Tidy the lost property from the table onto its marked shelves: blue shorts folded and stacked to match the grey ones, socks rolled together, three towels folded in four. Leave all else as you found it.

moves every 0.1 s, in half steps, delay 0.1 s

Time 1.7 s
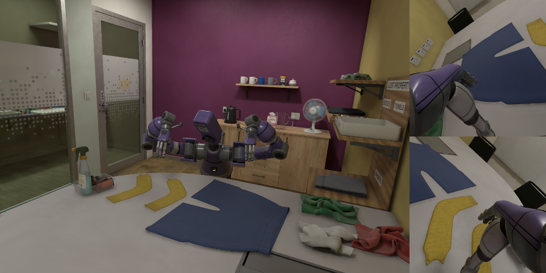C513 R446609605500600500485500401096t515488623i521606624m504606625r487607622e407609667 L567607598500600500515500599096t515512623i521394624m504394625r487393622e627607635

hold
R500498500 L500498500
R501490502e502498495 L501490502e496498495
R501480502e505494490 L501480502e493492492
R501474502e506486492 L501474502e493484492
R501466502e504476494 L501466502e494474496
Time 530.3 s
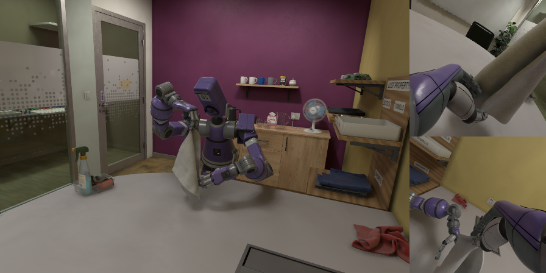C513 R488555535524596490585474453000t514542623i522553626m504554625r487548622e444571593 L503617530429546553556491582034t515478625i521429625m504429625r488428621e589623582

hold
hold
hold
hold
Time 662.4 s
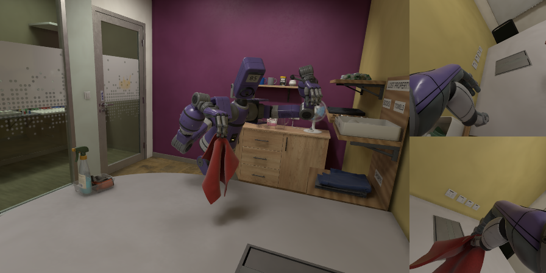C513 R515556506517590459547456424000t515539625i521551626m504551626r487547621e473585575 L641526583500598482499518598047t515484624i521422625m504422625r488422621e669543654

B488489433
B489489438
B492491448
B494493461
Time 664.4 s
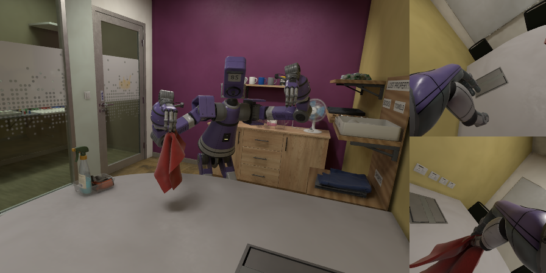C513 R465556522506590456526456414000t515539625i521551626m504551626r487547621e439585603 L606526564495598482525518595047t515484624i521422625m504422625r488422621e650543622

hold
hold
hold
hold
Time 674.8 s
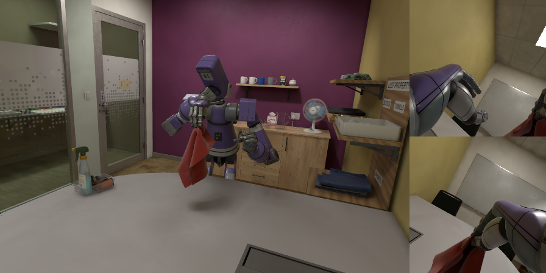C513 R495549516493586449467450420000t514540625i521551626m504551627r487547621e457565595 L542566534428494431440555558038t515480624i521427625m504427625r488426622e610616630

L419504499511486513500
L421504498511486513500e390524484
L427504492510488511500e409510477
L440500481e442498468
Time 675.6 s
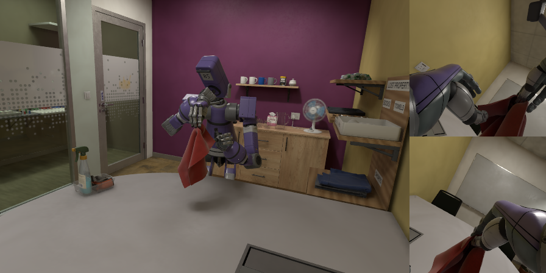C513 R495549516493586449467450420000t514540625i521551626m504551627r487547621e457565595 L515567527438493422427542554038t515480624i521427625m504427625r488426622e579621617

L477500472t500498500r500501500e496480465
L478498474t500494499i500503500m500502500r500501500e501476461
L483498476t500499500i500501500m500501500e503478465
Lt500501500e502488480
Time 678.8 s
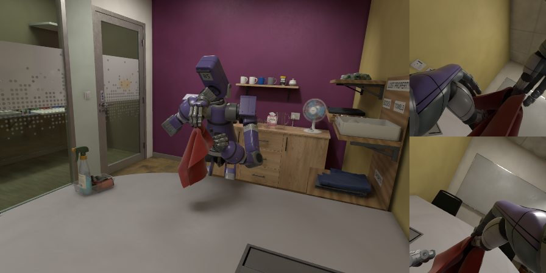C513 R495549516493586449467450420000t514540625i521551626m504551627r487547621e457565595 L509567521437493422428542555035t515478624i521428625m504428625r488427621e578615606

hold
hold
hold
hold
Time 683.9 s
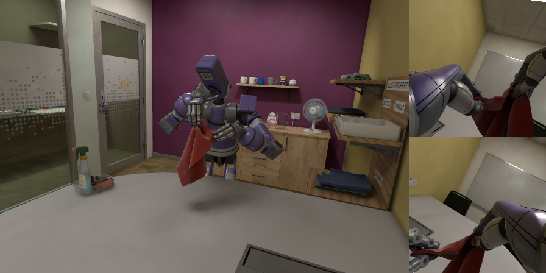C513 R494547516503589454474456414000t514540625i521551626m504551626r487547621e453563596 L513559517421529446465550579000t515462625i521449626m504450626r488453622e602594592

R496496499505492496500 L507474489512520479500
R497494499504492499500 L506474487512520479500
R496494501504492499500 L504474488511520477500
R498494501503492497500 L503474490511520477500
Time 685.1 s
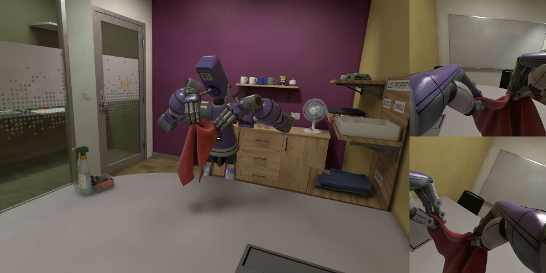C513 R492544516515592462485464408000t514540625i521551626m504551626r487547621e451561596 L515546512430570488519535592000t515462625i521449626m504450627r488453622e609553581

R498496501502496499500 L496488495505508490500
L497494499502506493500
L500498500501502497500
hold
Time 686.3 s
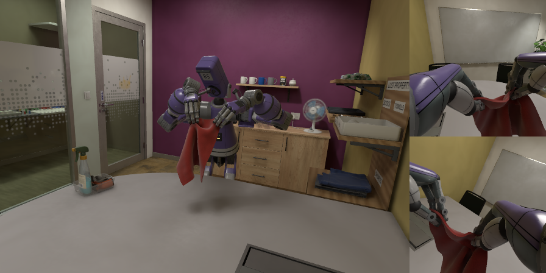C513 R492544516516592463487465407000t514540625i521551626m504551626r487547621e451560596 L514544511434575493526531591000t515462625i521449626m504450627r488453622e606549579

hold
hold
hold
hold
hold
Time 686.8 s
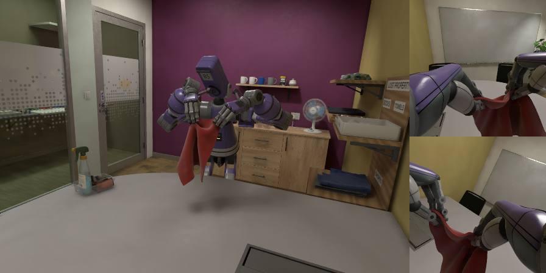C513 R492544516516592464487465407000t514540625i521551626m504551626r487547621e451560596 L514544511434575493526531591000t515462625i521449626m504450627r488453622e606549579

hold
R496500499t506539479i497476488
R494500500t504532485i497480491m500489494
R492500501t503524490i498485493m500491495
R492500503t502519493i498488495m501493496
R492500503t501516495i497490496m502495498
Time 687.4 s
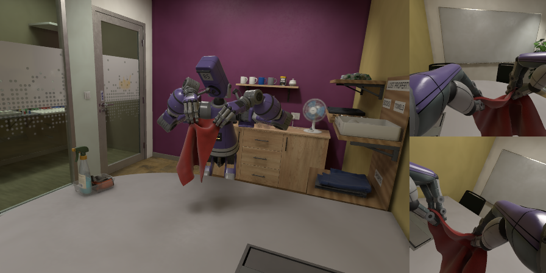C513 R491544516516592464487465407000t515539625i523550626m503549625r487547621e450561596 L514544511434575493526531591000t515462625i521449626m504450627r488453622e606549579

R492500501t501514496i497492497m501496499
R488500502t501512497i498491497m500496499
R482502504t501510497i498492497
R478502504m501497498
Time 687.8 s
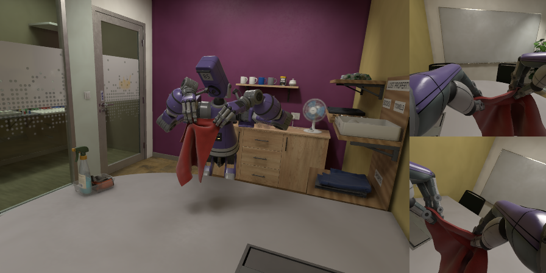C513 R489544516516592464487465407000t515539626i523552626m504549626r487547621e449561597 L514544511434575493526531591000t515462625i521449626m504450627r488453622e606549579

R478500504t501509497
R478500504i499493498
R476502504t500509498m500497499
R473502503t499509498
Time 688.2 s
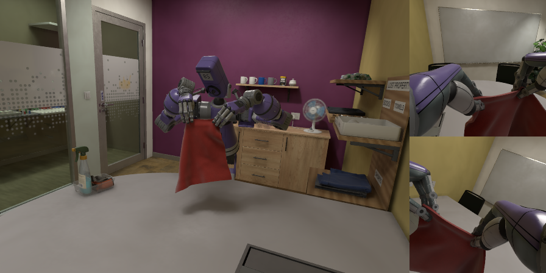C513 R485544517516592463487465407000t516538626i522552626m504549626r487547621e446562598 L514544511434575494526531591000t515462625i522448626m504450627r488453622e605549579

R473502503
R479502501t497509497
Rt496509497i498491497
R489500500
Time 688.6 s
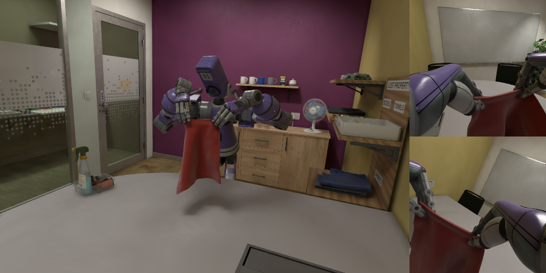C513 R482544518516592463487465407000t520537626i523554627m504548626r487547621e444563599 L513544512434575494526531591000t515462625i522448626m504450627r488453622e605549579

hold
hold
hold
hold
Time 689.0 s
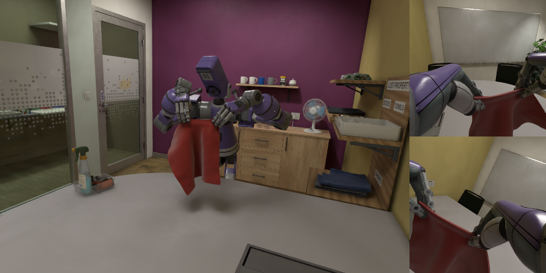C513 R482544518516592463487465407000t520537626i522554627m504548626r487547621e444563599 L513544512434575494526531591000t515462625i522448626m504450627r488453622e605549579

hold
hold
hold
hold
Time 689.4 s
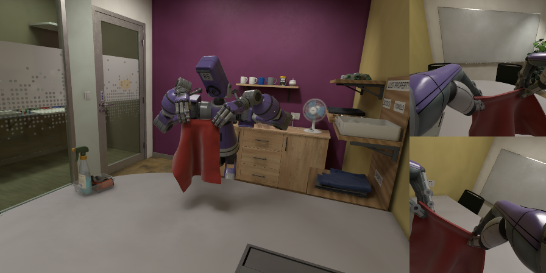C513 R482544518516592463487465407000t520537626i522554627m504548626r487547621e444563599 L513544512434575494526531591000t515462625i522448626m504450627r488453622e605549579

hold
hold
hold
hold
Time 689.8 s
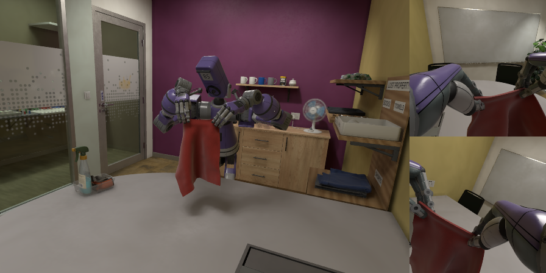C513 R482544518516592463487465407000t520537626i522554627m504548626r487547621e444563599 L513544512434575494526531591000t515462625i522448626m504450627r488453622e605549579

hold
hold
hold
hold
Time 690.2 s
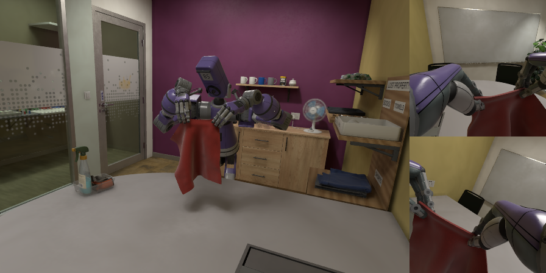C513 R482544518516592463487465407000t520537626i522554627m504548626r487547621e444563599 L513544512434575494526531591000t515462625i522448626m504450627r488453622e605549579

hold
hold
hold
hold
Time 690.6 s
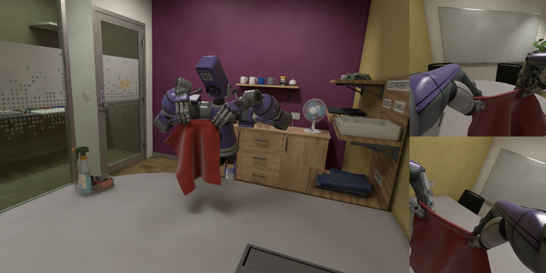C513 R482544518516592463487465407000t520537626i522554627m504548626r487547621e444563599 L513544512434575494526531591000t515462625i522448626m504450627r488453622e605549579

hold
hold
hold
hold
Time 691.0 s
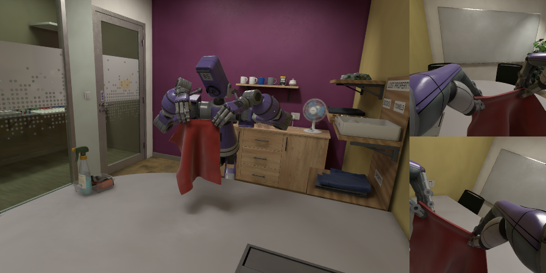C513 R482544518516592463487465407000t520537626i522554627m504548626r487547621e444563599 L513544512434575494526531591000t515462625i522448626m504450627r488453622e605549579

hold
hold
hold
hold
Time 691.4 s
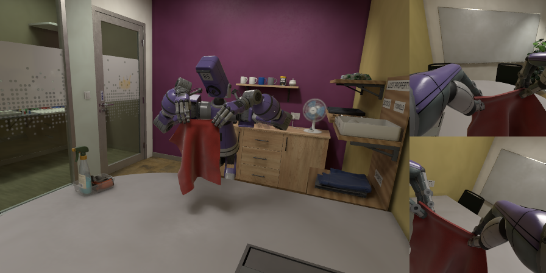C513 R482544518516592463487465407000t520537626i522554627m504548626r487547621e444563599 L513544512434575494526531591000t515462625i522448626m504450627r488453622e605549579

hold
hold
hold
hold
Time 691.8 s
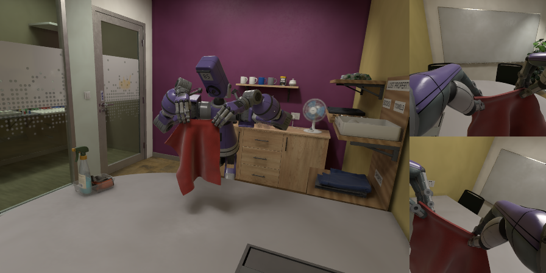C513 R482544518516592463487465407000t520537626i522554627m504548626r487547621e444563599 L513544512434575494526531591000t515462625i522448626m504450627r488453622e605549579

hold
hold
hold
hold
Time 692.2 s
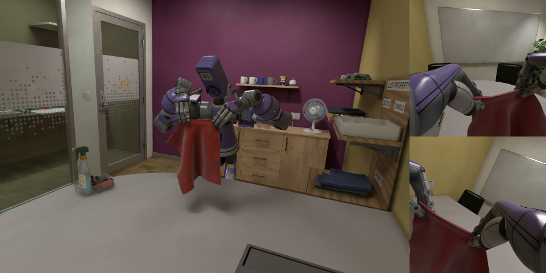C513 R482544518516592463487465407000t520537626i522554627m504548626r487547621e444563599 L513544512434575494526531591000t515462625i522448626m504450627r488453622e605549579

hold
hold
R492502501
Rt495508497i499493497m500500499r500501500
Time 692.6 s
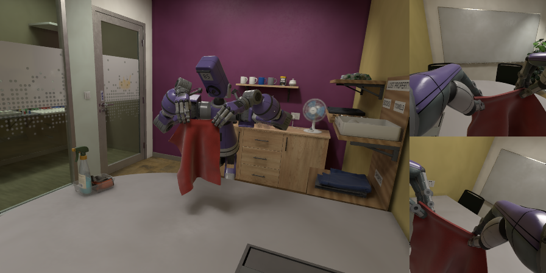C513 R482544518516592463487465407000t520537626i522554627m504548626r487547621e444563599 L513544512434575494526531591000t515462625i522448626m504450627r488453622e605549579

Rt495505498i499497499m500503500r500505500
R493502498t495502498i499503499m500507499r500508500
Rt495501499i499502499m500506500r500508500
Rt496500499m500505500
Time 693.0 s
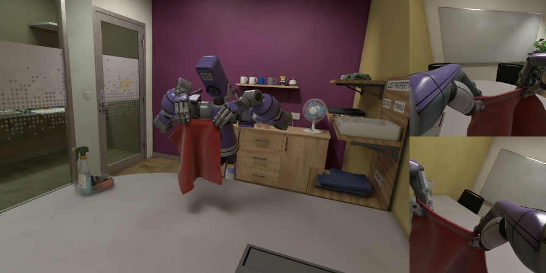C513 R481544518516592464487465407001t518538625i521555627m504551626r487551621e444563599 L514544511434575494526531591000t515462625i522448626m504450627r488453622e605549579

Rt497500499i500500499
hold
Ri500500499
hold
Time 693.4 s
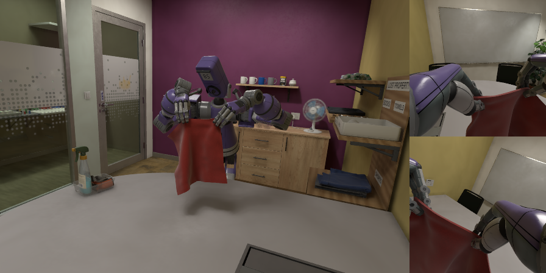C513 R481545518516592464487465407004t514537624i521556625m504556626r487556621e444563600 L514544511434575493526531591000t515462625i522448626m504450627r488453622e606549579

hold
Rt500501500i500501500m500499500r500498500
Rt501502499i501500500m500498499r500495500
hold
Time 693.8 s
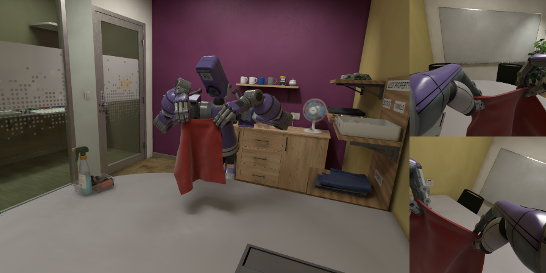C513 R481545518516592464487465407004t514537624i521557625m504556626r487556621e444563600 L514544511434575493526531591000t515462625i522448626m504450627r488453622e606549579

Ri500499500
hold
hold
hold
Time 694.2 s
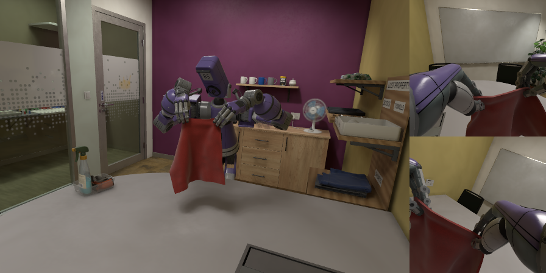C513 R481544518516592464487465407003t515538624i521557625m504555625r487551621e444563600 L514544511434575493526531591000t515462625i522448626m504450627r488453622e606549579

hold
hold
hold
hold
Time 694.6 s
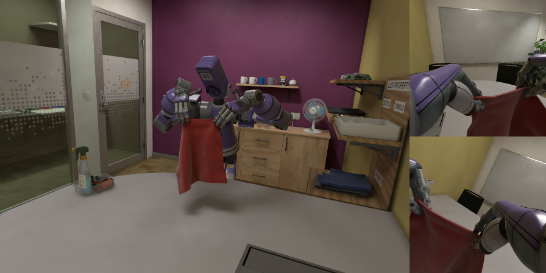C513 R481544518516592464487465407003t515538623i521557625m504555625r487551621e444563600 L514544511434575493526531591000t515462625i522448626m504450627r488453622e606549579

hold
hold
hold
hold
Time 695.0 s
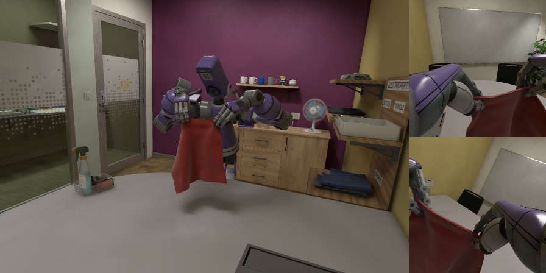C513 R481545518516592464487465407003t515538623i521557625m504555625r487551621e444563600 L514544511434575493526531591000t515462625i522448626m504450627r488453622e606549579

hold
hold
hold
hold
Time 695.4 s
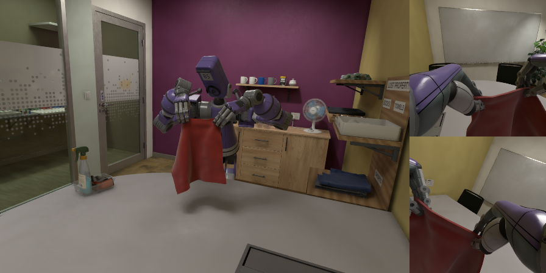C513 R481545518516592464487465407003t515538623i521557625m504555625r487551621e444563600 L514544511434575493526531591000t515462625i522448626m504450627r488453622e606549579

hold
hold
hold
hold
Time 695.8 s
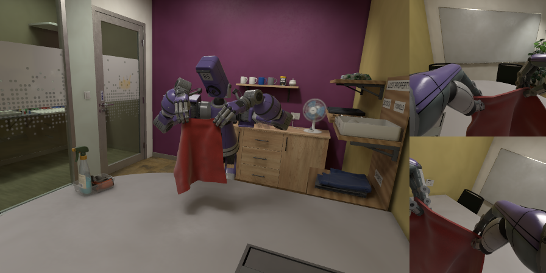C513 R481545518516592464487465407003t515538623i521557625m504555625r487551621e444563600 L514544511434575493526531591000t515462625i522448626m504450627r488453622e606549579

hold
hold
hold
hold
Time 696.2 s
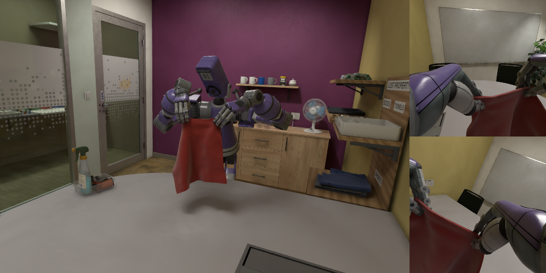C513 R481545518516592464487465407003t515538623i521557625m504555625r487551621e444563600 L514544511434575493526531591000t515462625i522448626m504450627r488453622e606549579

hold
hold
hold
hold
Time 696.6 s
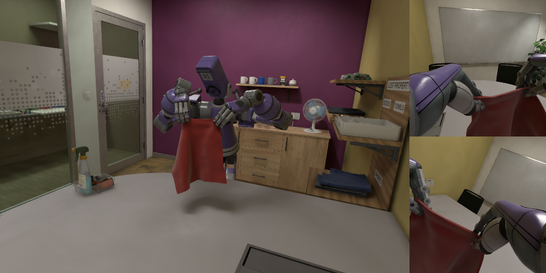C513 R481545518516592464487465407003t515538623i521557625m504555625r487551621e444563600 L514544511434575493526531591000t515462625i522448626m504450627r488453622e606549579

hold
hold
hold
hold
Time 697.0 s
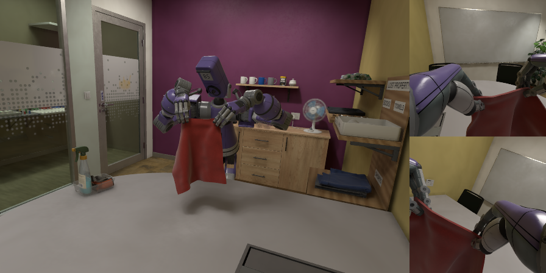C513 R481545518516592464487465407003t515538623i521557625m504555625r487551621e444563600 L514544511434575493526531591000t515462625i522448626m504450627r488453622e606549579

hold
R491500503
R480500505
R474500505t500502500
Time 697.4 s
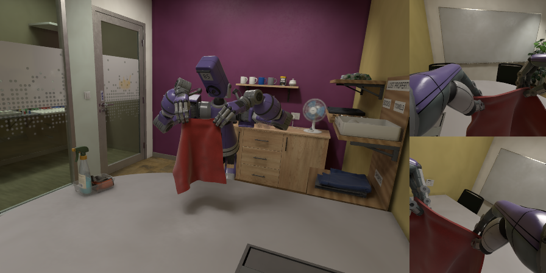C513 R481544518516592464487465407003t515538623i521557625m504555625r487551621e444563600 L514544511434575493526531591000t515462625i522448626m504450627r488453622e606549579

R476500504
R478502504
R478502504
R476500504
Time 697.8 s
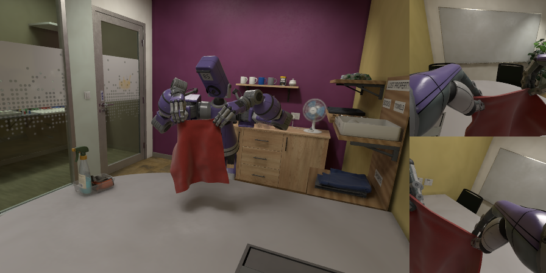C513 R476545519516592464487465407002t515539624i521557625m504555625r487551621e441564601 L514544511434575494526531591000t515462625i522448626m504450627r488453622e606549579

R476500504
Rt500499501m500501501r500505500
hold
R500500500
